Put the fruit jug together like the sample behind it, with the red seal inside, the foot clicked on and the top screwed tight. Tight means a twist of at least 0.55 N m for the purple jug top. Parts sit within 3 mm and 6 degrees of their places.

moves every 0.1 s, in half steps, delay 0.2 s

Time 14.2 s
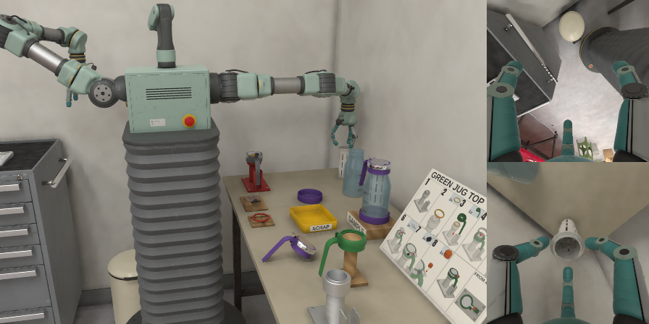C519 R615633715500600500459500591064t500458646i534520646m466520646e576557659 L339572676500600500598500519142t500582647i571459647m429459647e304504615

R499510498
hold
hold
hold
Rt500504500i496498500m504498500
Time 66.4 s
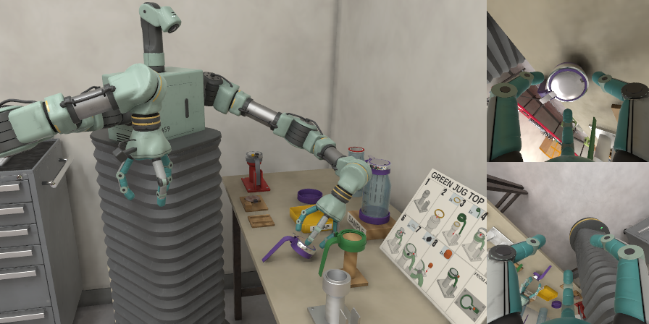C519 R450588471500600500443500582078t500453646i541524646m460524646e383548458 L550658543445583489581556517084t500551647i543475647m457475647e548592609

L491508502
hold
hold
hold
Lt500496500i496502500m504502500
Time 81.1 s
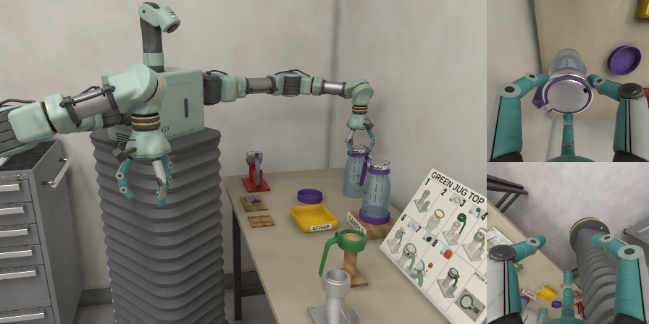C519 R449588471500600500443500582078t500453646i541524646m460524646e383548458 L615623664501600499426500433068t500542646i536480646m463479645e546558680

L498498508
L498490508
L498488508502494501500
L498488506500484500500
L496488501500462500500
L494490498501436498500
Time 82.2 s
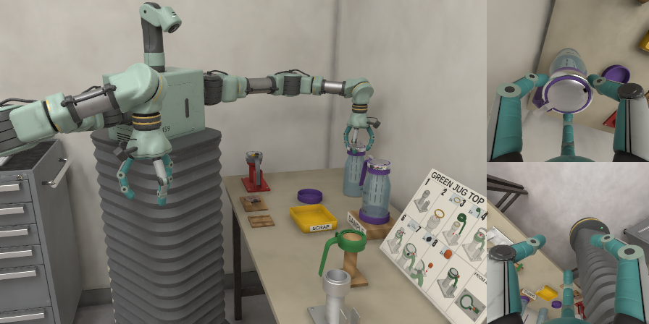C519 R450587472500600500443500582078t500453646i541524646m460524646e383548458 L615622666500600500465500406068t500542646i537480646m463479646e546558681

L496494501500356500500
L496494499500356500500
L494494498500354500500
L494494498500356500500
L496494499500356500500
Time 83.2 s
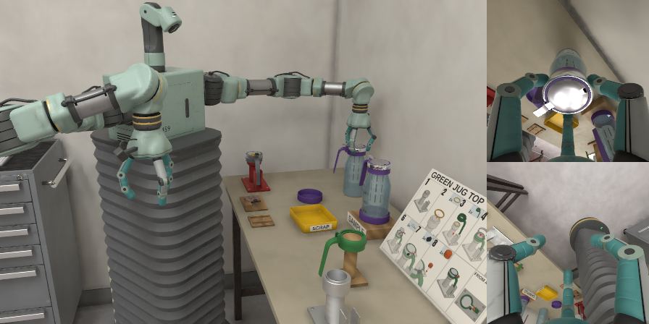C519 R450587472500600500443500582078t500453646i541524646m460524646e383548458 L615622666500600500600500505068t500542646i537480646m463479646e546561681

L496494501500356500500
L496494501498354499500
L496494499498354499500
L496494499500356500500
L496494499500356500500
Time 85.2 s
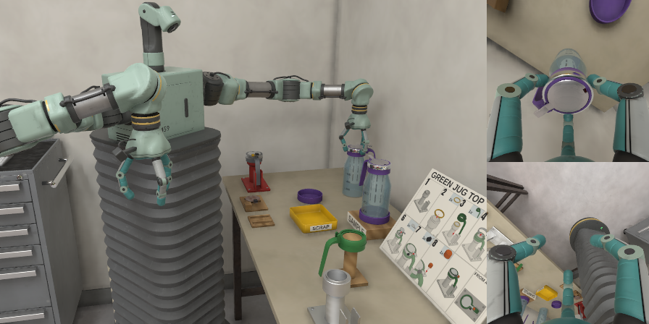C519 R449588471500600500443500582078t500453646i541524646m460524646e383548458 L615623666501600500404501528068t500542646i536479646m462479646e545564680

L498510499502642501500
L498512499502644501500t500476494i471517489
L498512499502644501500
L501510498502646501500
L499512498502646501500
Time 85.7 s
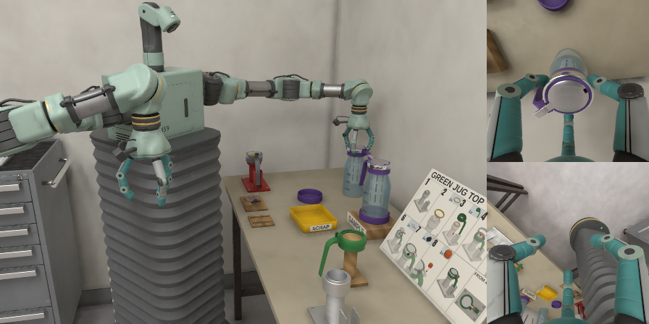C519 R449588471500600500443500582078t500453646i541524646m460524646e383548458 L615623666501600500461500592068t500542646i535480646m462480646e545563681

L499512498501646502500
L498512499501646502500
L498512501501646502500m532516487
L498512501500646500500
L498512501500646500500
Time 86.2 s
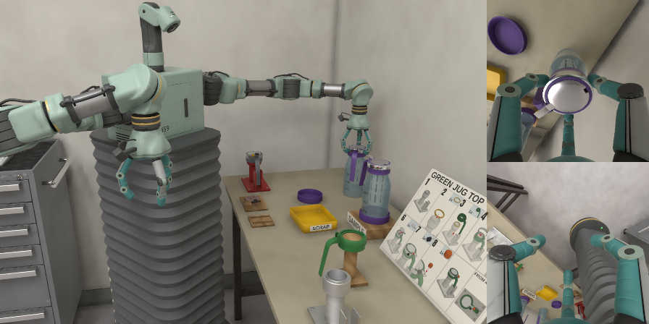C519 R449588471500600500443500582078t500453646i541524646m460524646e383548458 L615623665501600500547500588068t500543646i536480646m462480645e546562680

L496512501502646501500
L496510499502646501500
L496512499502644501500
L498512501502644501500
L496512501501646502500
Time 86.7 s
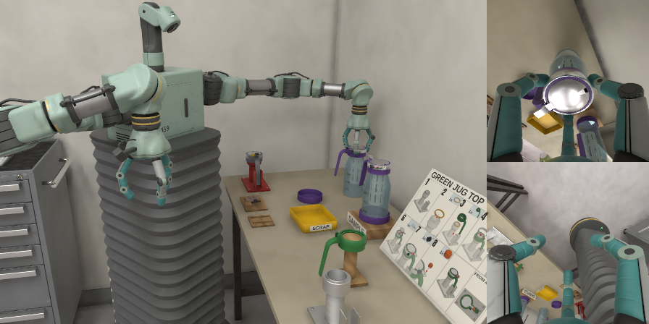C519 R449588471500600500443500582078t500453646i541524646m460524646e383548458 L615623665501600500600499510068t500543646i536481645m463480645e546561680

L496512501501646502500
L496512501501646502500
L496512501502646501500
L496512501502646501500
L496512501502646501500
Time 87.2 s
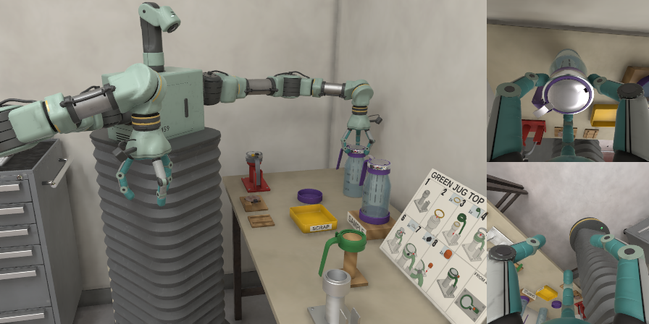C519 R450588471500600500443500582078t500453646i541524646m460524646e383548458 L615623665501600500555499417068t500543646i537481646m463479645e546560680

L496512501501644502500
L495512503501644502500
L497512503501642502500
L495512503502624501500
L495512503502600501500m530517489
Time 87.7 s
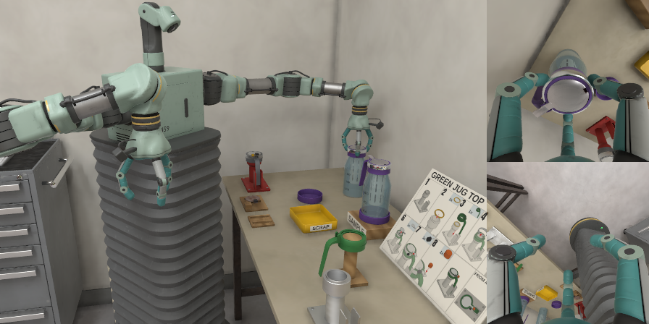C519 R449588471500600500443500582078t500453646i541524646m460524646e383548458 L615624665501600499461500408068t500542646i537481646m464479645e546559680

L495510503502564501500
hold
hold
hold
hold
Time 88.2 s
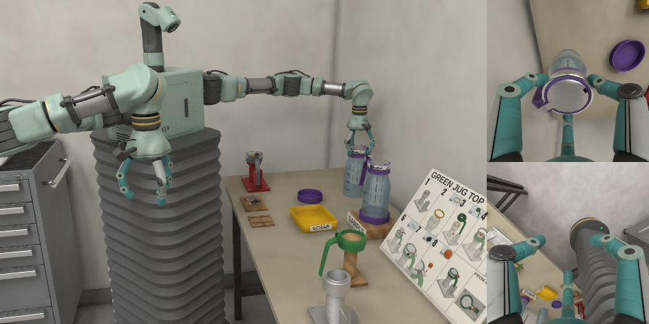C519 R449588471500600500443500582078t500453646i541524646m460524646e383548458 L615624665501600499420500440068t500542646i537480646m463479645e546559680

hold
R507502504501492498500t500492500i507504500m492504500 L495504503
R517508505501484496500t500483500i515508500m485508500 L495496503
R534520510500466494500t500475500i521512500m479512500 L496480501500500500500
R548530512501450490500t500474500i524514500m477513500 L493464494500496500500
R563540519502434486500t500482500i516509500m484509500 L486448477501486498500
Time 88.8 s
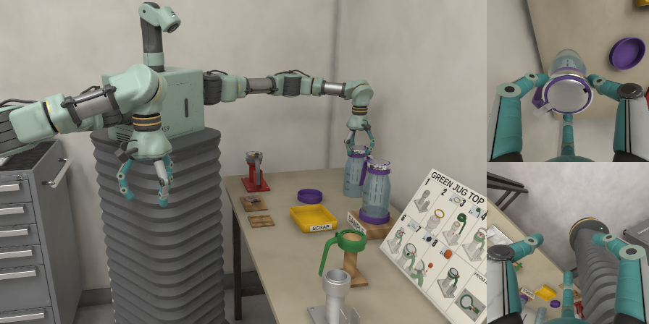C519 R451588472500600500441500581091t500446647i546527647m454527647e384548458 L615623665501600499419500441068t500542646i537480646m463479645e546559680

R573548522503424482500i510506500m489506500 L476442453499474498500
R577552529502418478500t500497500 L460446423499460498500
R579554534503416476500t500497500i502501500m498501500 L449450399498446499500
R581556543504416474500t500498500 L440456382499436502500
R583556550502416471500 L431460375499428502500
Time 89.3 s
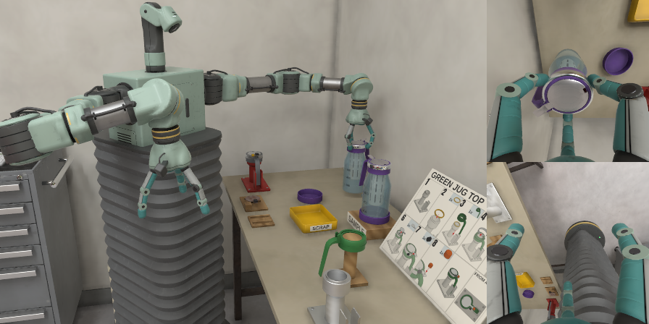C519 R466597476510599504410507543142t500419647i571541647m429541647e393554457 L611615657501600499429501429068t500542646i537480646m463479645e544556683

R583556556503418470500t500501500 L423464374499426502500i469515488m530519488
R582554562503418468500 L412464382500424500500
R577552569502420465500 L399462390500424500500
R576550575503422461500 L391460398498424501500e510494486
R574548581503424457500 L385460403498424501500e512494481
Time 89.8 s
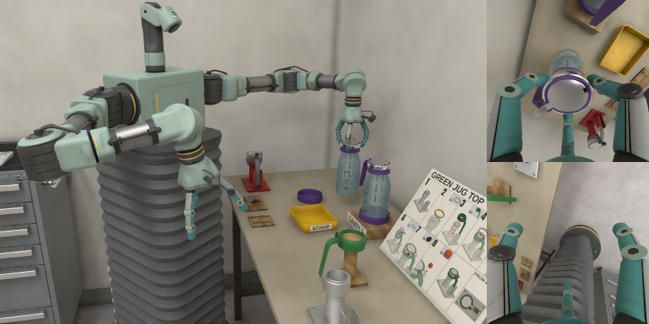C519 R482608486522596515403523492142t500418647i571541647m429541647e402561457 L599609635501600500466500406068t500542646i536480646m463479645e545555682

R573546585503424455500 L383460404498424501500e516492474
R571544590502426452500 L383460404499424502500e525496459
R570540594503428449500 L383460404499424502500
R566538599502432444500 L383460404499428502500
R563534603501436442500 L384462407499434502500
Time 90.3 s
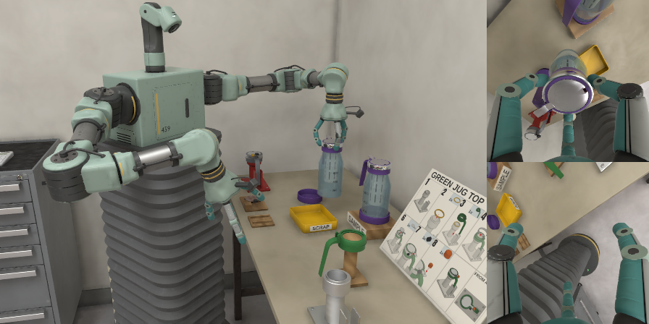C519 R498618502535588532431548446142t500418647i571541647m429541647e411573459 L577602615501600500518500402068t500542646i536480646m463479645e547554679

R558530605500440437500 L394464416499446502500
R555524608499442433500 L407468428499458502500
R552520612500446431500 L431474446499474502500
R550516611497452426500 L450482464500486500500
R548512611496458424500 L472488481
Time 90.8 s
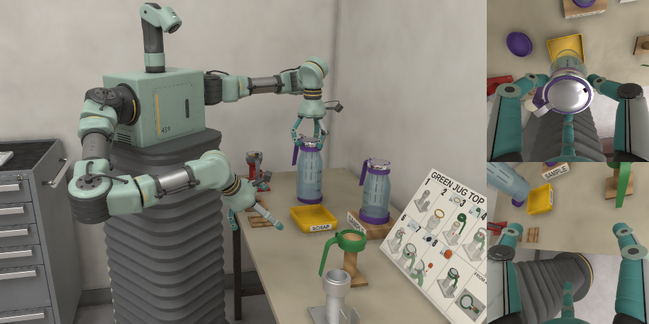C519 R512625523548571552484565426142t500418647i571541647m429541647e419588465 L556595597501600500557500418068t500542646i536480646m463479645e553554665

R544508609494464421500
R541504608493470419500 Li470517488m531517488
R535500605492476416500
R530496601488484415500 L496496499
R528492596486492414500
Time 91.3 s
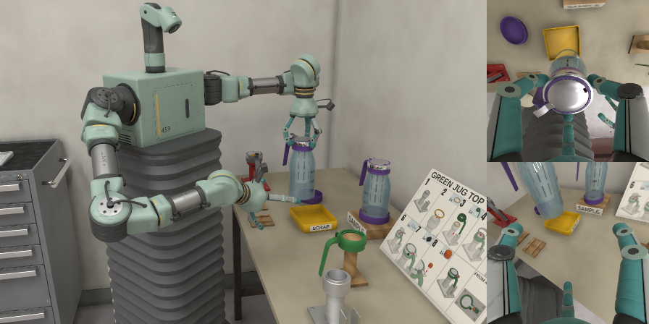C519 R523627548562540567544553428142t500418647i571541647m429541647e424608477 L550593593501600500562500421068t500542646i537480646m463479645e555554660

R525490591485500418500
R529490586485504426500
R540490583487506440500
R553492581490506455500
R566494580
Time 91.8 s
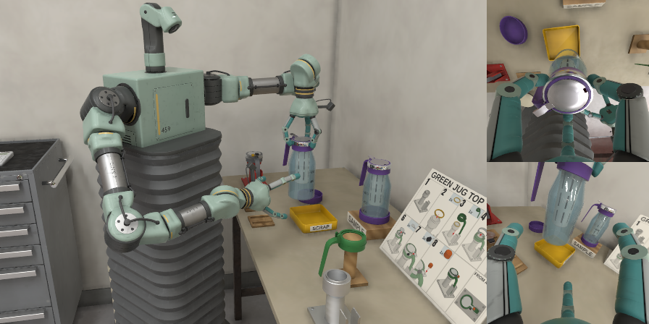C519 R531625566573509568567513427142t500418647i571541647m429541647e428621491 L550593593501600500562500421068t500542646i537480646m463479645e555554659

R573494578498504487500
R572494574499502496500
R568496566
R555496554
R544496542 Li469515488
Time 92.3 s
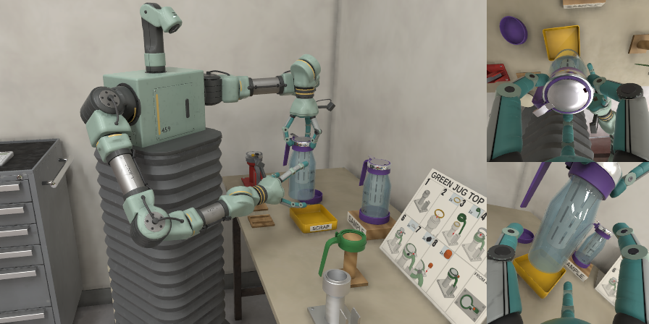C519 R545624582575500566566500425142t500418647i571541647m429541647e443624505 L550593593501600500562500421068t500542646i537480646m463479645e555554659

R529496528
R516496517
R506496508
hold
hold
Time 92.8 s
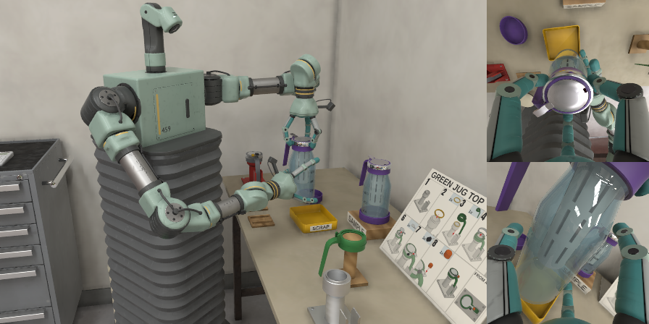C519 R553624589575500566566500425142t500418647i571541647m429541647e450622510 L550593593501600500562500421068t500542646i537480646m463479645e555554659

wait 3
R494494500
R492494500
R490494499
R492494500
hold
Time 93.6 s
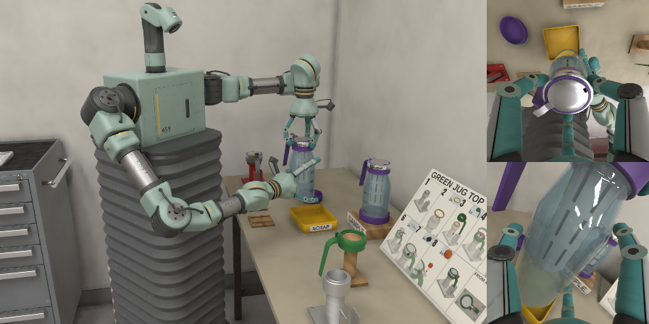C519 R553624589575500566566500425142t500418647i571541647m429541647e450622510 L550593593501600500562500421068t500542646i537480646m463479645e555554659

hold
Rt500502500i498499500m501499500
Rt500505500i496498500m504498500
Ri496498500m504498500
Rt500504500i496498500m504498500
Rt500503500i496498500m503498500
Rt500503500m503498500
Ri497498500m503498500
Rt500503500i497498500m503498500
Rt500503500i497498500m503498500
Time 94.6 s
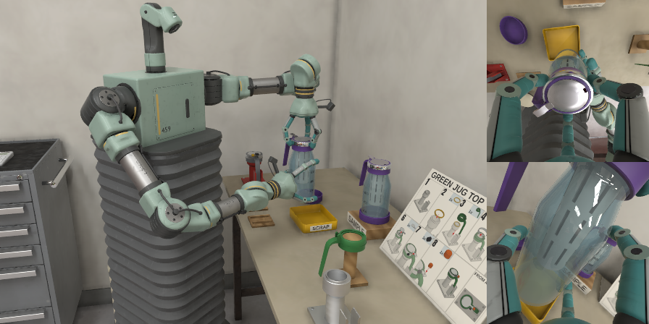C519 R553624589575500566566500425131t500426647i564537647m436537647e450622511 L550593593501600500562500421068t500542646i537480646m463479645e555554659

Rt500503500i497498500m503498500
Rt500503499i497498499m503498499
Rt500498500i497498500m503498500
Ri497498500m503498500
Ri496498500m504498500
Rm504498500
Ri496498500m504498500
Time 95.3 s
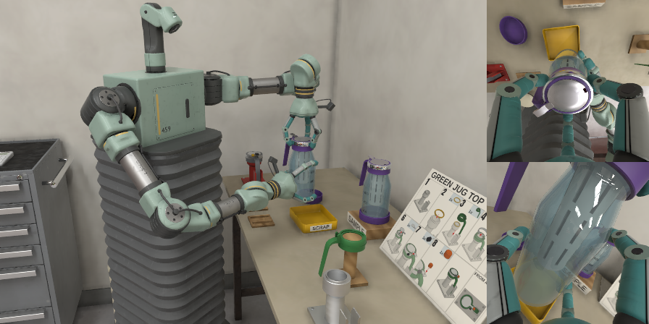C519 R553624589575500566566500425122t500427647i558533647m442534647e450622511 L550593593501600500562500421068t500542646i537480646m463479645e555554659

Ri496498500m504498500
Ri496498500m504498500
Ri496498500m504497500
Rt500503500i499499500m501499500
Rt500516501i486492500m513492500 Li469516488m530519489
Rt500527501i474484497m526485498
Rt500532500i466479494m534479495
Rm528479495
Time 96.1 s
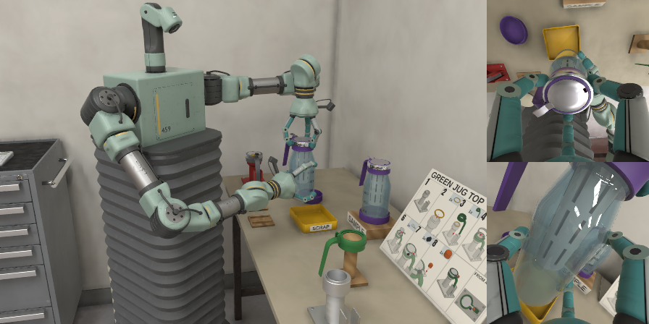C519 R553624589575500566566500425110t500429647i551530647m450531647e450622511 L550593593500600500562500421068t500542646i536480646m463479645e555554659

Rt500535498i467476492m522478494
Rt500534499i468475492m518478495
Ri475474493
Ri481473493m516476494
hold
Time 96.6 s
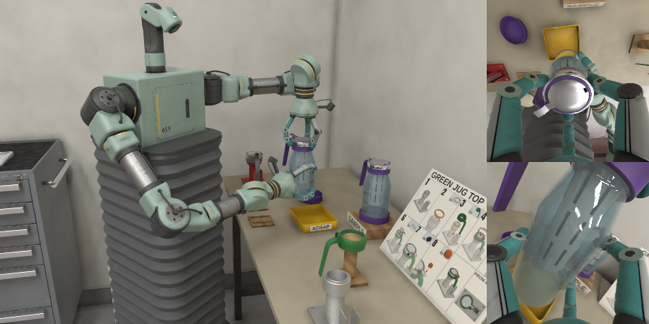C519 R553624589575500566566500425096t500430646i539530647m462530647e450622510 L550594593500600500562500421068t500542647i536480646m462480645e555554659

Ri482473494m515475495 Lm531517488
hold
Ri483473494m513475495
hold
Rt500535500i484472494m512475495 L496494499500506500500
L496494499500526500500
Ri485472494m510475495 L496494499500552500500
L498494499501586498500
Ri486471494m509475496 L498494499501614498500
L496494499500632500500
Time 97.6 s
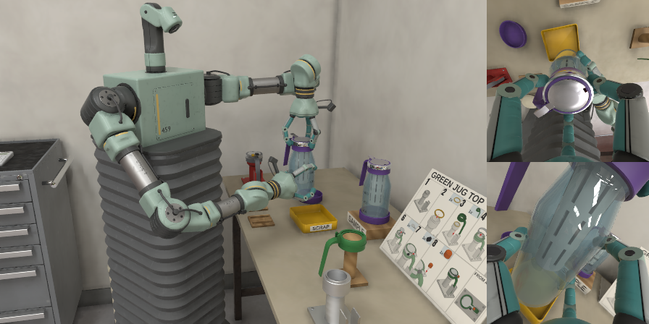C519 R553624589575500566566500425096t500428645i540529647m461528647e450623511 L550594593500600500548500412068t500542647i536479646m462480645e555553659

Rt500536500i487471494m507475496 L496494499500638500500
L496494499500640500500i471517488m532516488
Ri488472494m506474495 L496494499501640498500
L496494499501642498500
L496494499501642498500
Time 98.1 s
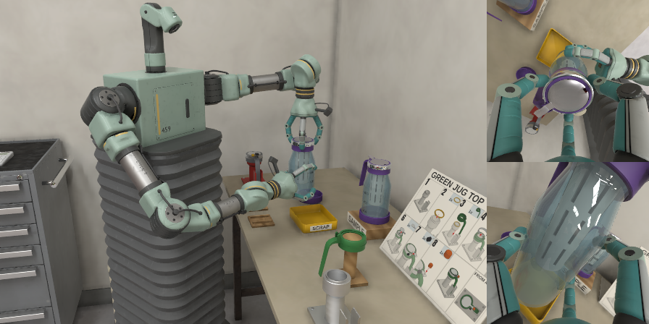C519 R553624589576500566566500424097t500428645i540528647m461528647e450623511 L550594593500600500470500405068t500542647i536479646m462480645e555549660

L496494499500642500500
L496494499500634500500
L498494499501616498500
L498494499501588498500
L498494499501556498500
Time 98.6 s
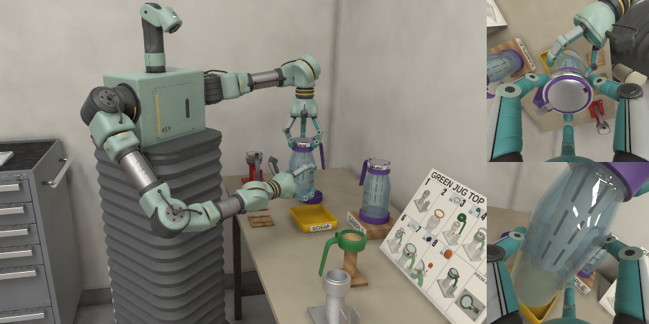C519 R553624589576500565565500424097t500428645i540528647m461527647e450623511 L550594592500600500404500471068t500542647i536480646m462479645e554545661

Li472520488m534514488
hold
Li476523488m536511487
Ri474481493m523482494
Lm537510487
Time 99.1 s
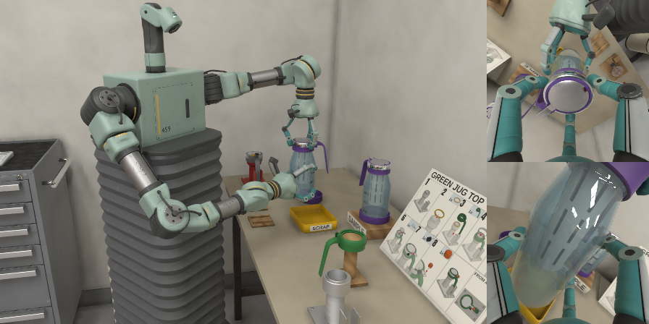C519 R553625588576500565565500424097t500427645i541527647m462527646e449624512 L550594592500600500400500509069t500542647i533477646m459482646e554544662

L494492500501512498500
Ri478479493m519477494 L494492500500524500500i476523488m537510487
L494494500500534500500
Rt500534500i480478493m517475494 L496494501502540501500
L496492501502534501500i476525488m538509487
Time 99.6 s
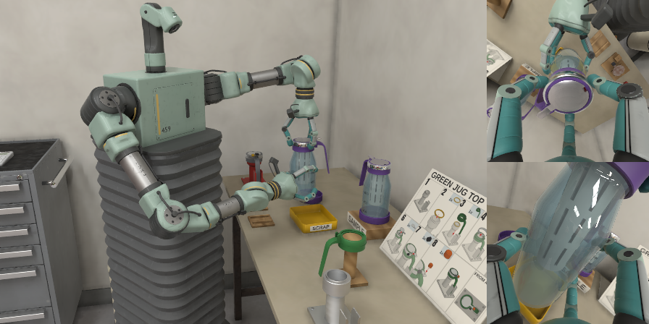C519 R554625588577500564564500423093t500430645i537529646m466531646e449624513 L550594592501600499401501512068t500542647i534478646m460481646e554543662

L496492501
Rm515474495 Li478528488m539507487
hold
Li478529488m539505487
Ri482478494m514473495
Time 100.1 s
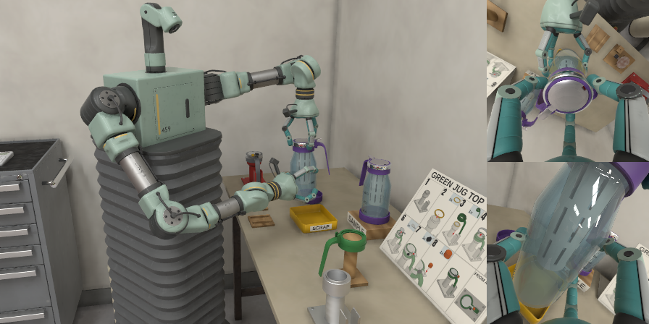C519 R554625588577500563563500423092t500429645i536528646m467531645e448625514 L550594592500600499404500527068t500542647i533476646m460482646e554543662

Rt500522502i486488497m511483497 Li478530487m539504486
R483484509t500505501i497497500m502496500
Rt500499500i501500500m499500500 Li478531487m540504486
Rt500498500i503501501m496500501
Rt500498500i504500501m494501501 Li473526487m533508488
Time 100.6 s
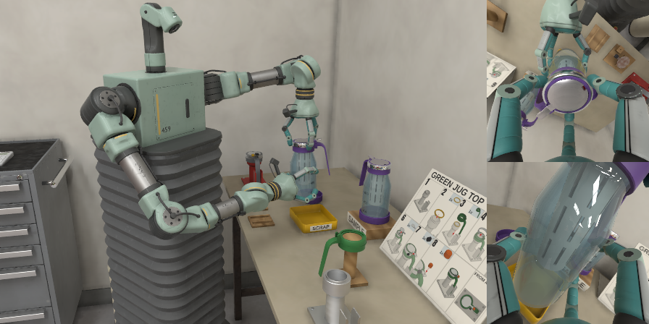C519 R554626587577501563563501423093t500427645i535530646m469532645e448625514 L550594592500600499404500528068t500542647i539480646m465478645e554543662

Rt500497500i508501501m491502501 Li466520487m524512491
Rt500493500i521508499m476506500 Li462515487m519516493
Rt500491501i533510498m467510499 Li461513487m518517493
Rt500495502i536511496m463511496
Ri522505498m475506497 Li462515487m521517491
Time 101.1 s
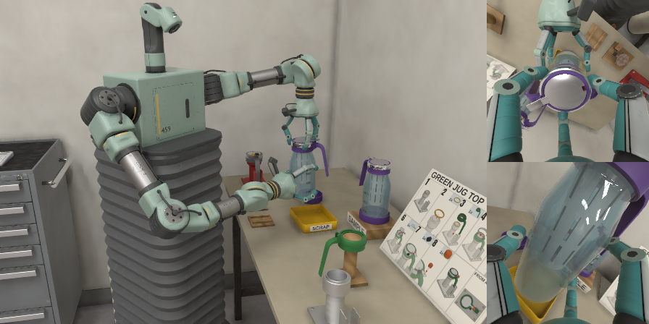C519 R553624588576500565565500424116t500422645i548536647m453536647e449623511 L550594592500600500405500530069t500542647i546485646m472474644e554542661

Rt500499500i506500500m493500500
Ri496497503m503497503 Li463517486m524516490
Rt500500499i495498502m506497503
Rt500501500
Li464516487m525517490
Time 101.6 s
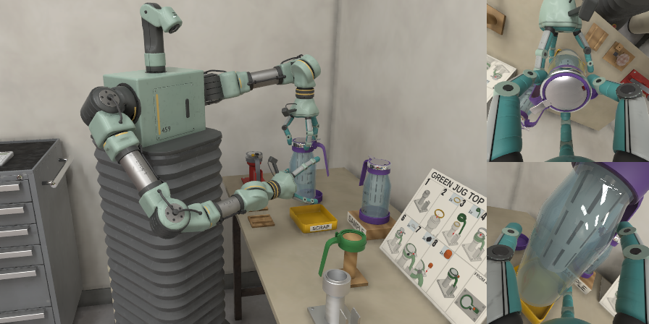C519 R553624589575500566566500425142t500417646i573542646m426542646e449622511 L550594592500600500405500531068t500541647i542481646m468477645e554543662

R494496500
hold
R492494500 Li463518485m526517489
R490494497
R484494491 Lt501477493i465517486
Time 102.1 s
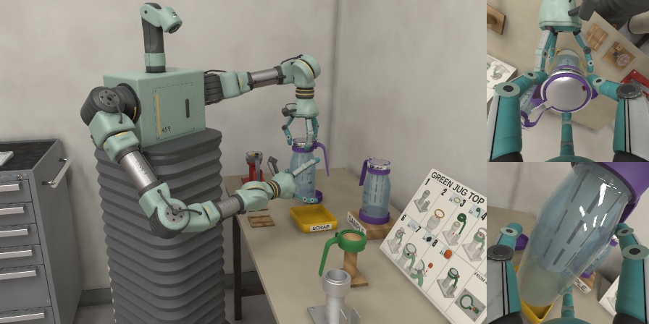C519 R552624589575500566566500425142t500418646i571541646m428541647e449623510 L550594592500600500405500531068t500542647i540480646m466478646e554543662

R474494482
R456494466
R438496448 L497496503501498498500
R421494435 L498498514501492498500
R413496428 L500502534500482500500
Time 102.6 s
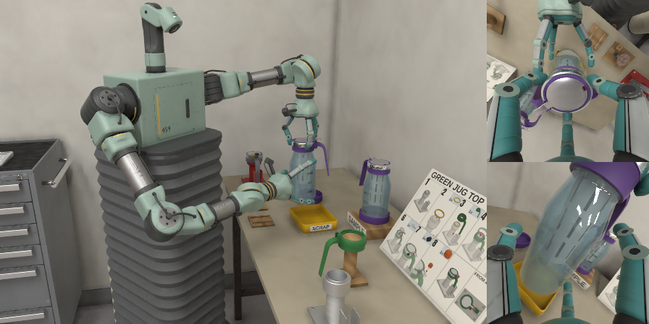C519 R548624585575500566566500425142t500418646i571541646m428541647e446624509 L550594592500600500405500531068t500542647i539479646m465479646e554543662

R416494431 L506510562500466500500
R427494443 L514518592500448500500
R446494459e476450428 L521524619500434500500
R464494475e497448441 L522528634500424500500
R479494487e508458461 L524528643500420500500
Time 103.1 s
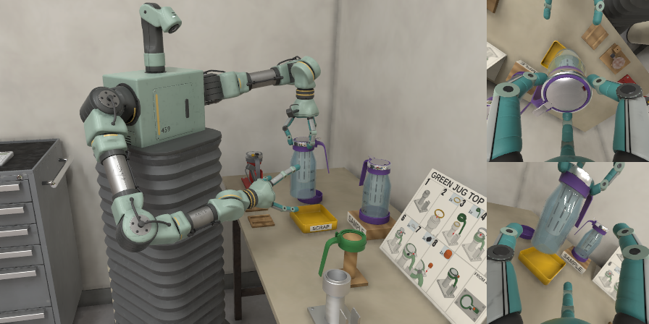C519 R532624570575500566566500425142t500418646i571541646m428541647e430621492 L552597605500600500400500506068t500542647i539479646m465479646e549546675

L523530645500418500500
L523530645500418500500t501477494i466517487m527516490
L523530645501418498500
L523528645501420498500
L523528640502426499500t501477493i465518486
